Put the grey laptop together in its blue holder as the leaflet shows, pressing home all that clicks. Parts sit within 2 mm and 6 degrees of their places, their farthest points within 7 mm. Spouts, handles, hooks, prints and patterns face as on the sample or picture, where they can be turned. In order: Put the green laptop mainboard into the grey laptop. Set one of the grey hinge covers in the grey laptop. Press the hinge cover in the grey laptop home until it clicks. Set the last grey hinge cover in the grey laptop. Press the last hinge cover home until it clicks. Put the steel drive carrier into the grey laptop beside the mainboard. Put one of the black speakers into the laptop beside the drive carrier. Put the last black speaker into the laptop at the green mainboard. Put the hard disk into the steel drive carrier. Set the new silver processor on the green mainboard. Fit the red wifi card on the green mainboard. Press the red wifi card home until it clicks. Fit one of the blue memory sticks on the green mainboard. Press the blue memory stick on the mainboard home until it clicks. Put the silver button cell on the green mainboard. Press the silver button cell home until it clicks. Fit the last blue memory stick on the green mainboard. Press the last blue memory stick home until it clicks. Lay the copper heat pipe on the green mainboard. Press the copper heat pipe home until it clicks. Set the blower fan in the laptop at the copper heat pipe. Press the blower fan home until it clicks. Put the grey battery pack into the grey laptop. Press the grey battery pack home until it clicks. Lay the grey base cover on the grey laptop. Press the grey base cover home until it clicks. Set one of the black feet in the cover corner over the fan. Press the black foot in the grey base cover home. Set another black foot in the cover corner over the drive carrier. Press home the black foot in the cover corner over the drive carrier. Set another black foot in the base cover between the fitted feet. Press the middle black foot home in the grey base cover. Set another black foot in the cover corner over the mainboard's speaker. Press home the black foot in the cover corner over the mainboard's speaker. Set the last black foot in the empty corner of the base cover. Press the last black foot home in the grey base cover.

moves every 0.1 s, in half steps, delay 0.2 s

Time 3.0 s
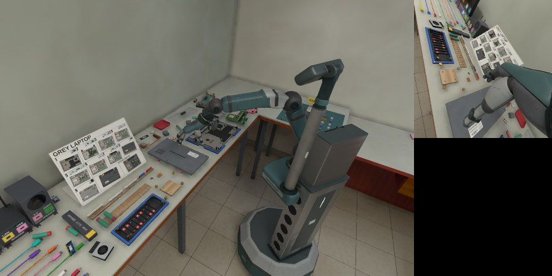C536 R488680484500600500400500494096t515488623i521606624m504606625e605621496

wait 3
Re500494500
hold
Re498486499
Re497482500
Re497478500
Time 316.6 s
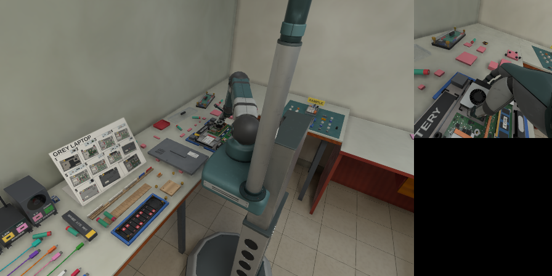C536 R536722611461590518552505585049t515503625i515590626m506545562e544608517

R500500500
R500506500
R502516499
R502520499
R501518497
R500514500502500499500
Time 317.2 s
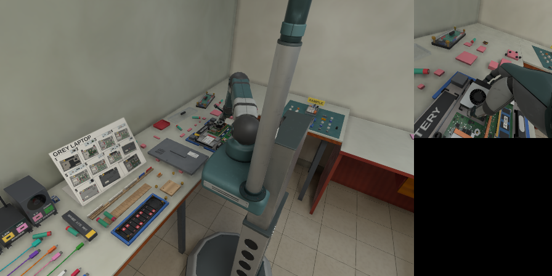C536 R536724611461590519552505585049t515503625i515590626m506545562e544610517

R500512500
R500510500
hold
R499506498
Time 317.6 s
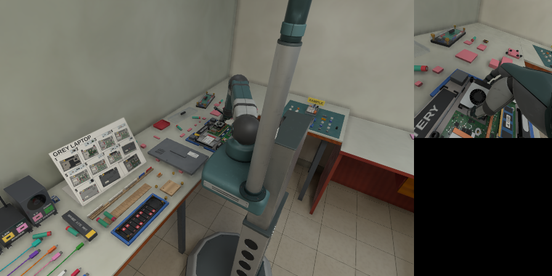C536 R536727611461590519552504585049t515503625i515590626m506545562e544612518

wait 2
Rt500506500i500494500
Rt501500500i499500500
Rt500498500i500502500
Rt500497500i500504500
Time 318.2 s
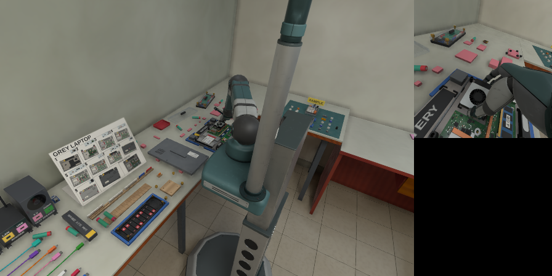C536 R536727611461590520552504585049t515503625i516589626m506545562e544613518

hold
hold
hold
Rt500501500i499504500
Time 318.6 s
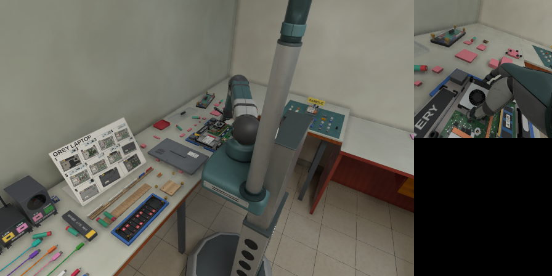C536 R536727611461590520552504585054t515499625i516591626m506545562e544613518

hold
Ri499505500
hold
Ri498506499
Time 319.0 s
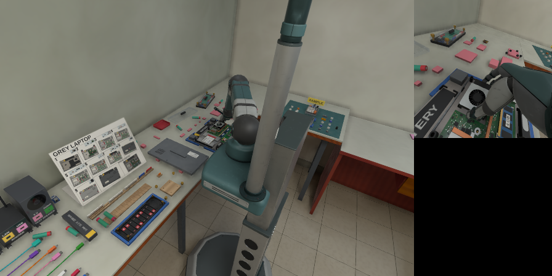C536 R536727611461590520552504585053t515500625i516591626m506545562e544612518

hold
hold
R498496501i499506498
R498484501t500505500i499508498m500499512
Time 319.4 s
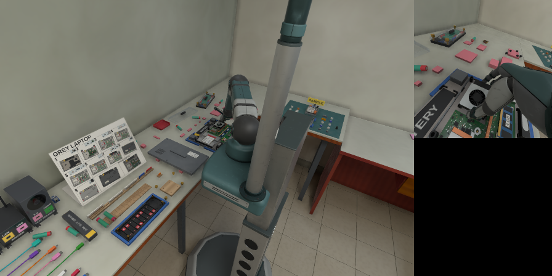C536 R536727611461590520552504585053t515500625i516592627m506545562e544612518

R498480501497498499500t500511500i500504499
R497480499499496496500t500511500
R497486499498494494500t500510500m500500503
R497492499497492493500t500510500
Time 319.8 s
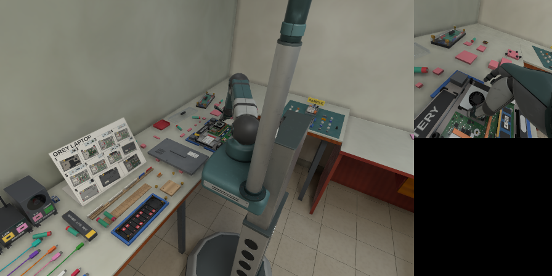C536 R536724611461590519552504585052t515504625i515598625m506543571e544610517

R498492501499490492500t500510500
R498490501499490492500t500509500
R497490499499490492500t500508500
R497492499499490492500t500508500
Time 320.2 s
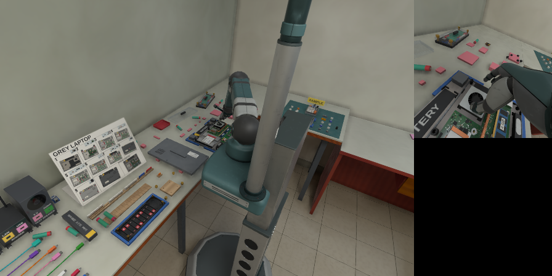C536 R536722611465592516547503588039t515517625i515598625m506544574e544608517

R498494501499490492500t500508500
R498492501499490492500t500508500
R497492499499490492500t500498500i500496501
R499492498497492493500t501501498i501490501m500500498
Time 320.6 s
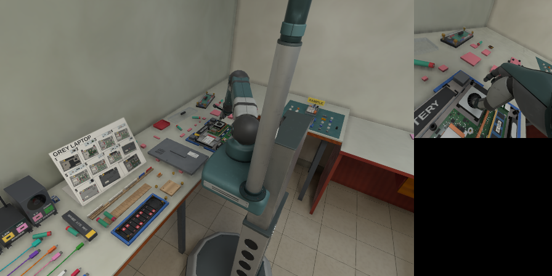C536 R536720611469594513540501591029t515527625i515598625m506544574e543607517

R498494501497490493500t500503500i500489500m500500501
R498496501499490492500t500501500i500490500m500500501
R497500499499490492500t500502501i500491500m500500501
R497504499499490492500t500502500i500489500
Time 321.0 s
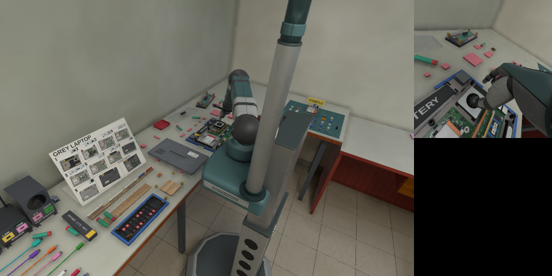C536 R535719611474596509534500594022t515530624i515589626m506544573e543605516

R498508501499490492500t500502500i500490500
R498508501499490492500t500503500i500488500
R498506501499490492500i500487500
R499506498499490492500i500486500
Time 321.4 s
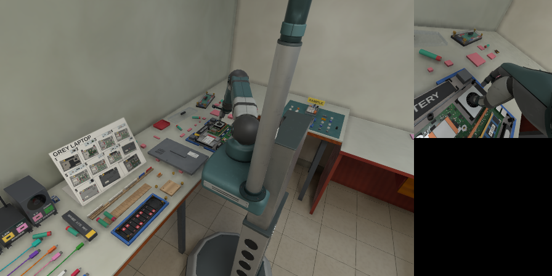C536 R535720610479598507527499596013t515532625i515577626m506544575e543606517

R499508498499490492500t500503499i500496499
R497508499499490492500t501507498i501494498m500500498
R497508499499490492500t500501499i500496499m500500499
R497506499500490494500t500503499i501492499m500500499
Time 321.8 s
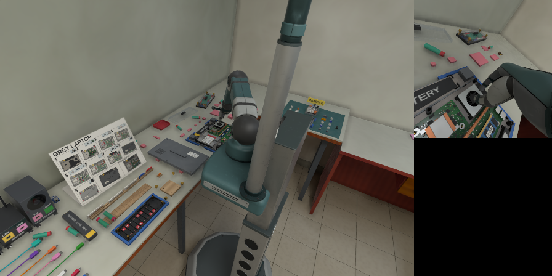C536 R535721610485599504519499598004t515534624i515563626m506543574e542607517

R498506501498492494500t500505498i501491498m500500497
R498508501498492494500t500507498i501491497
R498512501499494496500t499495501i499504501m500500502
R499518498t499493502m500500502
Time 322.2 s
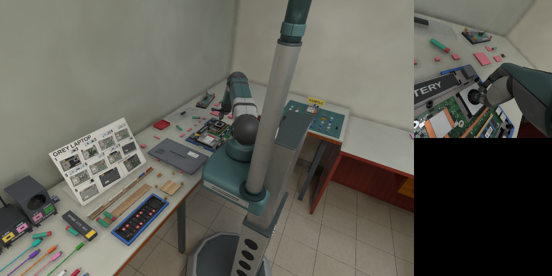C536 R535723610490599502512499599000t516539623i516556624m506544573e542609517

R499522498m500500502
R500522500t500497501m500500501
R499532498t501500500i500501500
R499538498t501504499i501497499m500500498
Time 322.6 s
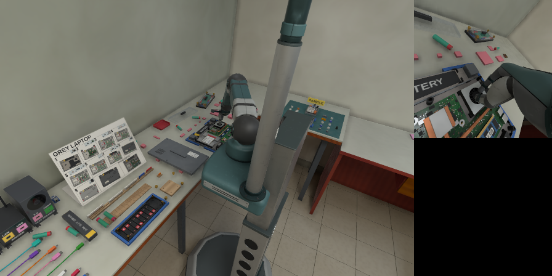C536 R535725610491600502509499600000t515536623i516557624m506544573e542611517

R499540498t501508498i501493498m500500497
Rm500500497
R500538500499498498500m500500497
Rm500500497
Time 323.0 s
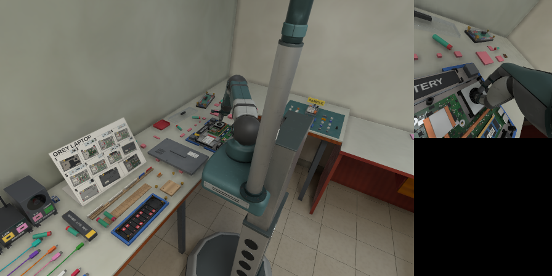C536 R535726610491600502510499600000t515537623i517555624m506544572e542613518

R501536502500500500500m500500497
Rm500500497
Rt501496502i499509503m500499504
R500532500t501492503i498511503m500498504
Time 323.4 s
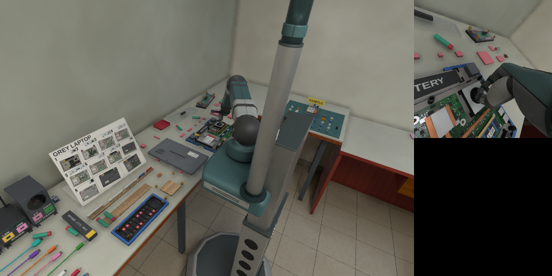C536 R534726610491600502509499600000t514538622i517551623m506544568e541613518

R500510500t502491503
R500484494t502491503i498508502m500500502
R502450478t503490502i499507501
R504422455t501497500i500502500
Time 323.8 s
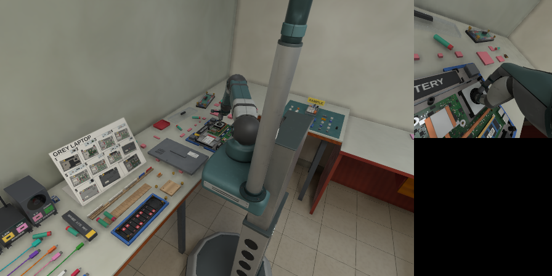C536 R534725610491600501509499600001t514535624i516559625m507542572e541612517

R507438424t499502499m500501501
R507470403i500499500
R505492393t499503500
R505498388t500502500
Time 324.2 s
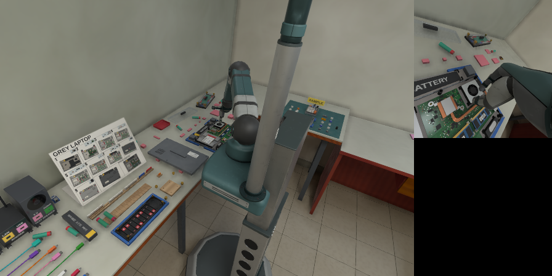C536 R535713598492600502509498600008t516530625i515563625m507543573e542595514

R507500386
R507502386498502501500
R505502388
R505500388
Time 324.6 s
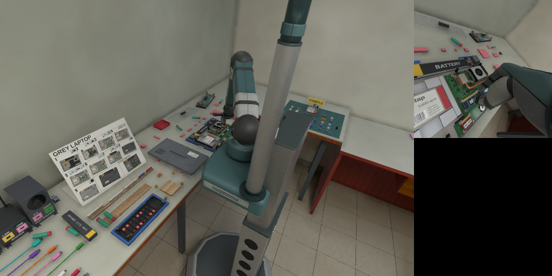C536 R536712575492600503509498600006t515532625i515562626m507543574e542582508

R505500393
R505502399
R503502419
R502502445
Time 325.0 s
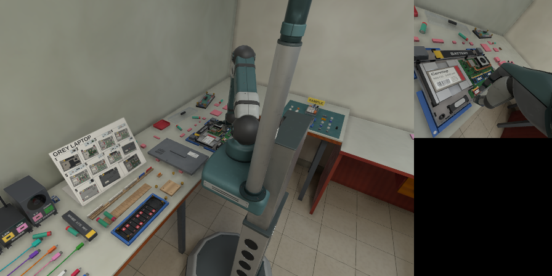C536 R538712552492600503510498599006t515532625i515562626m507543574e543575503

R502500473
R501500491
hold
R500502500500500500500
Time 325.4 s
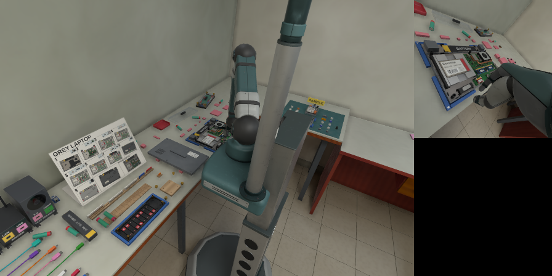C536 R538712541492600502510499599006t515532625i515562626m507543574e543573502

hold
hold
hold
Rt500495501i500506502m499500505
Rt499482502i499521502m499504521
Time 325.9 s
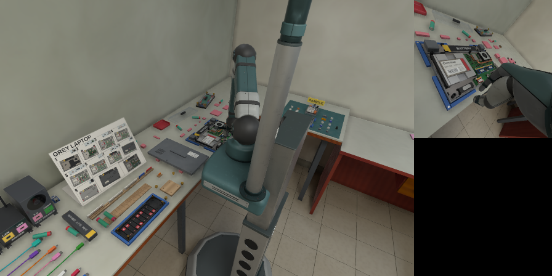C536 R538713541492600502510499599006t515532625i515562626m507543574e543573502

Rt500467501i505533501m498525543
Rt500466498i505532498m499549545
Rt501472496i506524496m500557528
Ri505512497m502534509
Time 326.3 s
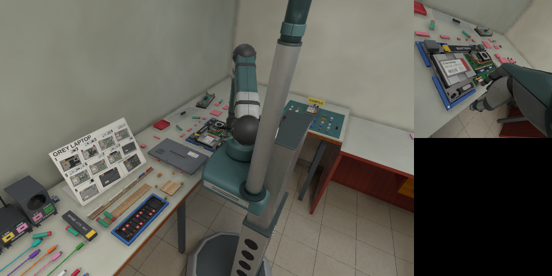C536 R538713541492600502510499599047t515509627i517588628m504554608e543573502

Rt500492498i504507498m502520500
hold
hold
B500500502
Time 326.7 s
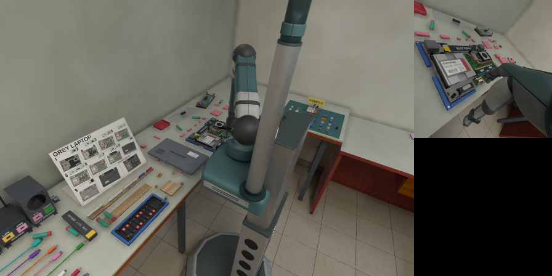C536 R538713541492600502510499599096t515488623i523605624m506602626e543573502

B500500506
B500500513
B500500520
B500500526
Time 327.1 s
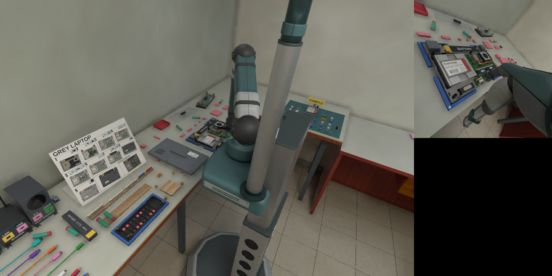C536 R537713541492600502509499600096t515488623i524606624m506606625e543573502

R498500501 B500500532
B500500538
B500500543
R499500498 B500500548
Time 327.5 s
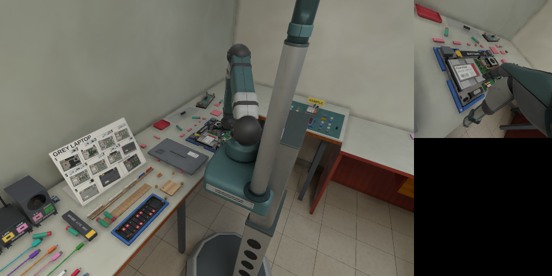C536 R527713539492600501501499600096t515488623i524606624m506606625e537573501

B500500553
B500500559
B500500563
B500500568
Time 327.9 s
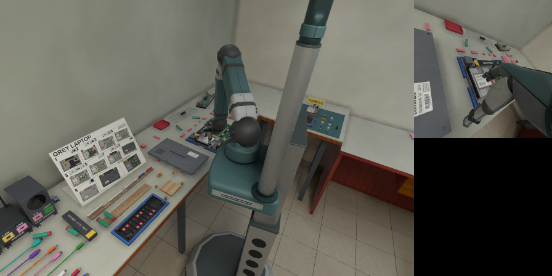C536 R511713534491600500486499599096t515488623i524606624m506606625e526573498

R498498500 B500500571
B500500574
B500500577
B500500581
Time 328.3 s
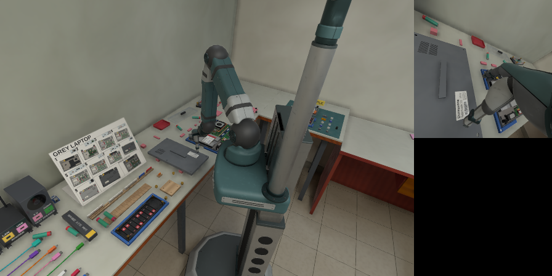C536 R489713522492600498467499594096t515488623i524606624m506606625e513573490

B500500583
B500500585
B500500586
B500500586
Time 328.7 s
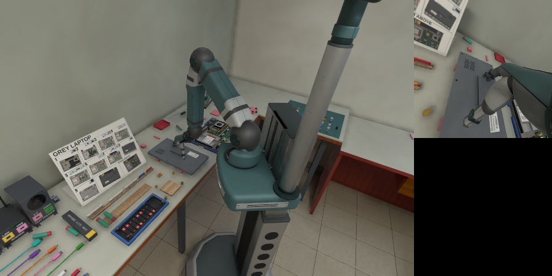C536 R468713503492600496445499583096t515488623i524606624m506606625e499573478

B500500588
B500500588
B500500587
B500500586
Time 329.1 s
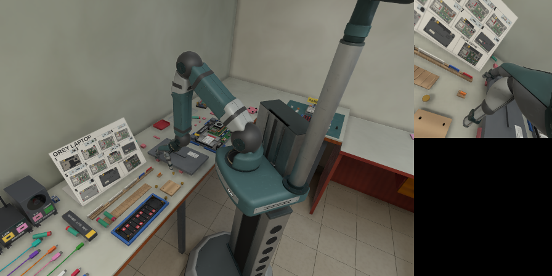C536 R451713478493600495425499567096t515488623i524606624m506606625e487573462

B500500585
B500500583
B500500580
B500500578
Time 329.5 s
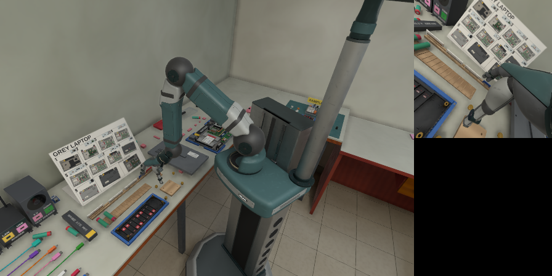C536 R441713450495600493411499546096t515488623i524606624m506606625e480573443

B500500576
B500500572
B500500567
B500500563
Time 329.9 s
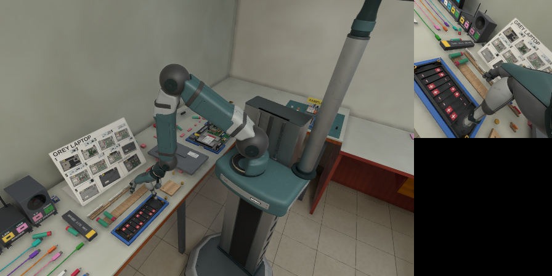C536 R438713423497600492403499524096t515488623i524606624m506606625e478573425

B500500558
B500500553
R500500500 B500500549
B500500544
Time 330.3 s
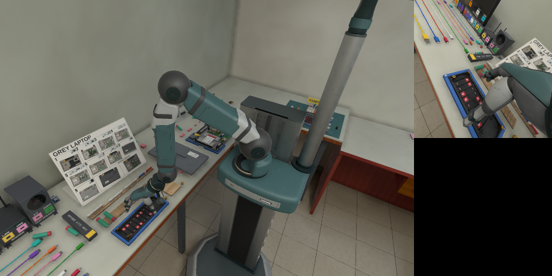C536 R440713402498600492400499506096t515488623i524606624m506606625e479573410

B500500538
R500500500 B500500531
B500500526
B500500520
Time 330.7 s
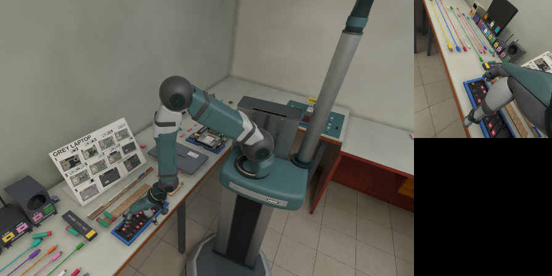C536 R444713388499600492400499494096t515488623i524606624m506606625e482573400

R500500500 B500500513
R500500502 B500500507
B497500502
B487500500
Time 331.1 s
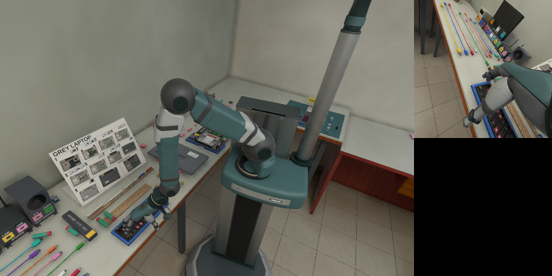C536 R446713382500600492401499489096t515488623i524606624m506606625e483573396

B473500499
B460500499
B449500499
R500500500 B442500500
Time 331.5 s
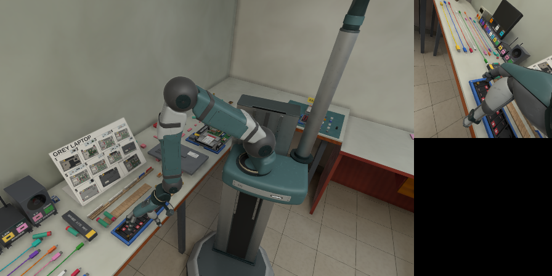C536 R449713389500600492401499488096t515488623i524606624m506606625e485573400

B438500500
B438500500
B442500499
B449500500
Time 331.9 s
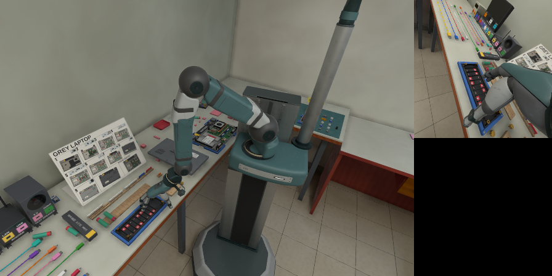C536 R457713412500600492401499489096t515488623i524606624m506606625e493573423

B459500500
B472500500
B486500499
B496500494
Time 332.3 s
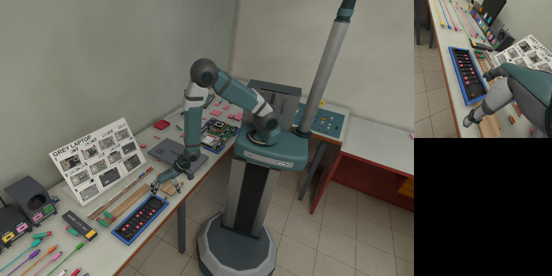C536 R464713432499600491401499489096t515488623i524606624m506606625e501573443

B501500481
B501500464
R499500504 B500500448
B500500438
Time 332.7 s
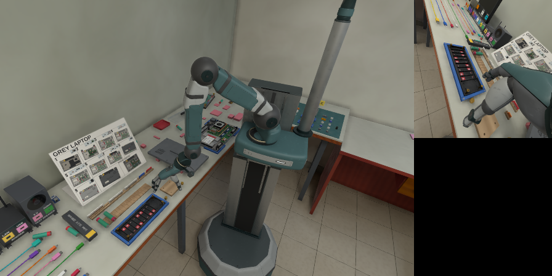C536 R463713437499600492400499492096t515488623i524606624m506606625e501573448

B500500432
B500500432
B500500435
B500500444
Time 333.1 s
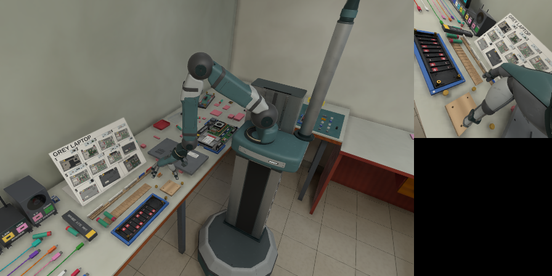C536 R458713458498600492401499511096t515488623i524606624m506606625e497573461

B500500458
B500500474
hold
R501500497
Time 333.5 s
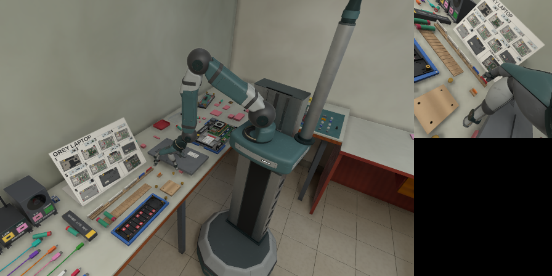C536 R456713476497600492403499526096t515488623i524606624m506606625e496573474

hold
hold
hold
R489500486503492501500t500504501i500498501m500498500
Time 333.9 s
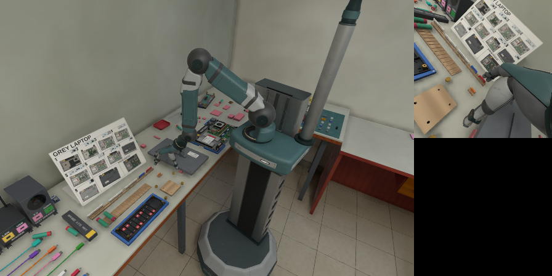C536 R456713477496600492403499526096t515488623i524606624m506606625e496573476

R473500467505484501500t500517501i500488501m500488500
R460500449510474501500t500516501m500488500
R450500439511468503500t500513500i500488500m500488500
R446500432511468503500t500512500i500490500m500488500
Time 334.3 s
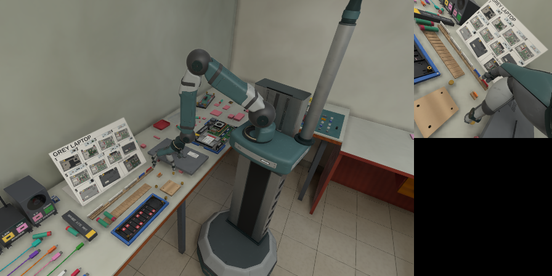C536 R453713472497600495402498518086t515498625i524598626m506599625e495574473

R444500426511466503500t500507500i500488500m500488500
R443500424514466503500t500507500i500490500m500489500
R442498423514466503500t500505500i500500499m500499500
R441498421512466505500t500503500i500498500m500497500
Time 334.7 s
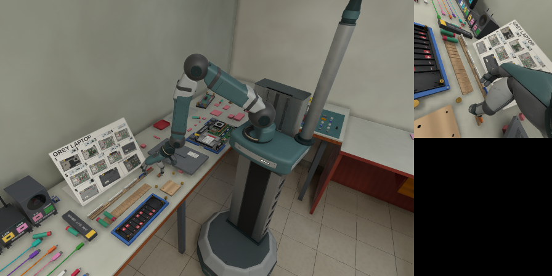C536 R441713459495600503400495493058t515511624i524584626m506584625e494575464

R440500419513468506500t500502500i500498500
R438500418513468506500t500499500
R437500417513468506500t500503500
R438500416514468508500t500499500
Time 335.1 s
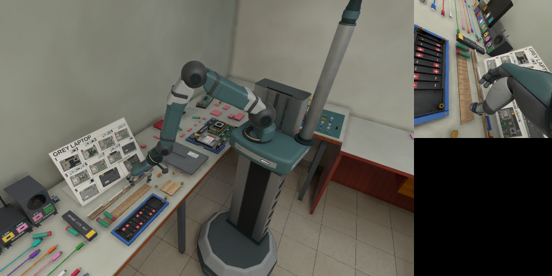C536 R428713443490599512405494469051t515514624i524581625m506580625e492579455

R437500414514468508500
R437500414514468508500
R436500415515470510500
R436500415513470511500
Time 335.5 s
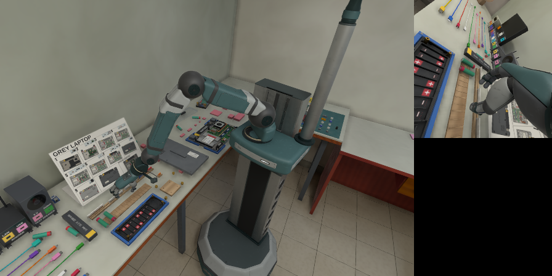C536 R414713426482597519415495447051t515514624i524580625m506580625e490586447

R437500414512472509500
R438500416512472509500
R437500417513474511500
R439504417513474511500
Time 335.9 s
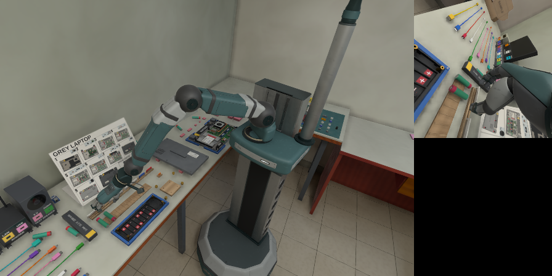C536 R400713408472593524429497430051t515514624i524580625m506580625e488595439

R444510426512478509500
R459516443510484508500
R475518466504490507500
R490512483
